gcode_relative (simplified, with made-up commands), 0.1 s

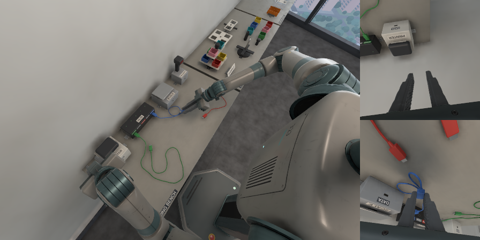R 508 -278 62, 51 44 -74, -65 76 0, 17. L 588 251 311, 70 0 -71, -1 100 0, 30. Base. Camera 265 214 935, 23 -42 -88, -83 -55 4

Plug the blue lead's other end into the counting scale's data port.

T1 G91 G1 X6.2 Y-4.7 Z-0.5 A0.0 B0.0 C-4.3 S0.0
